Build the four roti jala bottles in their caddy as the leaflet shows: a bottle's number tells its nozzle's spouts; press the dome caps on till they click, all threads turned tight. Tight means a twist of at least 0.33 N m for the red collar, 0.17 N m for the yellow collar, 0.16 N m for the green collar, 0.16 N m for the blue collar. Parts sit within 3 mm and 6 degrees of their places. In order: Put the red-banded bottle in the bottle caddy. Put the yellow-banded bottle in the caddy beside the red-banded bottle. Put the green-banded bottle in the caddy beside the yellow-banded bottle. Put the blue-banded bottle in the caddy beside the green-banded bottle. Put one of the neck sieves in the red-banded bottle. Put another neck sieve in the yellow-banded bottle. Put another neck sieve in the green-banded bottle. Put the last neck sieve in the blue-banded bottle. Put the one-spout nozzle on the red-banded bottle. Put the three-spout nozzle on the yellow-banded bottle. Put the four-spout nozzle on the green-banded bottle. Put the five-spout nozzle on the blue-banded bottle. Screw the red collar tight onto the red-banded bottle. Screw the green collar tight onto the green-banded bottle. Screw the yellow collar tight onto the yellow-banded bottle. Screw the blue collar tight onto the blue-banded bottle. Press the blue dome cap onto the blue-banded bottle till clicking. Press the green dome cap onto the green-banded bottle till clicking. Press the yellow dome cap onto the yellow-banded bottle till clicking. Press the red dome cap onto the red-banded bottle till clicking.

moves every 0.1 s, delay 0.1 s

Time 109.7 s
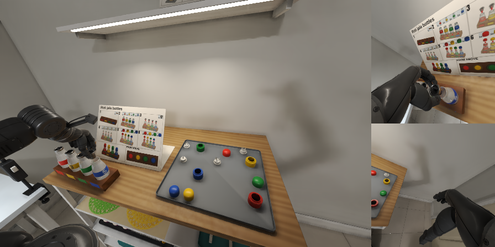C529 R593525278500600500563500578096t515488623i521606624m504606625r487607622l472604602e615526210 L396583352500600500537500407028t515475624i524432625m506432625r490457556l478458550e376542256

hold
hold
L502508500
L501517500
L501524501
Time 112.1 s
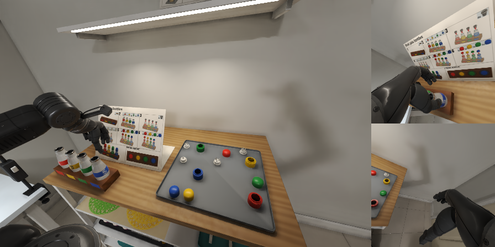C529 R593525278500600500563500578096t515488623i521606624m504606625r487607622l472604602e615526210 L415576353499600500526500403046t515483624i524423625m506423625r490460562l479460556e376540265

L562502501500511500500r500500502e508504545
L562502500500510500500r500500502l500499501
L562502500500510500500
L562503500499510499500l500499501
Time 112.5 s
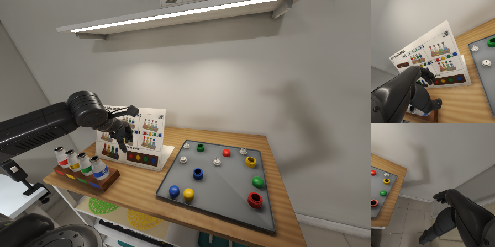C529 R593525278500600500563500578096t515488623i521606624m504606625r487607622l472604602e615526210 L438577354499600500512500401046t515484624i524423625m506423625r490460565l479462559e379541282

L562503501499511499500
L562502501500511500500
L562502503501511500500
L560503510500511500500
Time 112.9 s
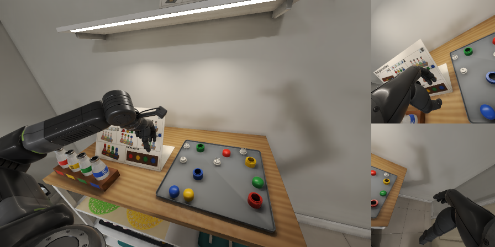C529 R593525278500600500563500578096t515488623i521606624m504606625r487607622l472604602e615526210 L461579354500600500498500400046t515484624i524423625m506423625r490460566l479461560e388550306

L554506519500512500500
L543511533500512500500e539528531
L529519542500510500500
L516531541501508500500
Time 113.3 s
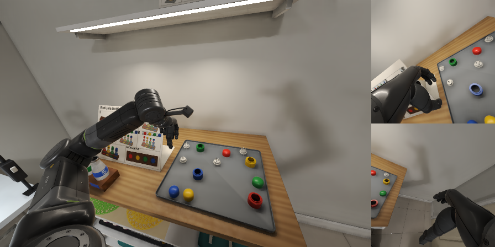C529 R593525278500600500563500578096t515488623i521606624m504606625r487607622l472604602e614526210 L481581361500600499483499401046t515484624i524423625m506423625r490460566l479461560e407566325

L510543533501506500500
L505551521501504499500
L503553512501503499500
L501544504
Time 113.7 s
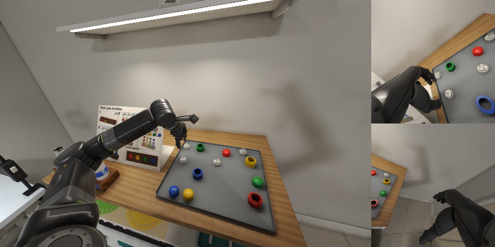C529 R593525278500600500563500578096t515488623i521606624m504606625r487607622l472604602e614526210 L487596375499600499475499403046t515484624i524423625m506423625r490460566l479461560e410571326

L500532500
L499516499
hold
hold
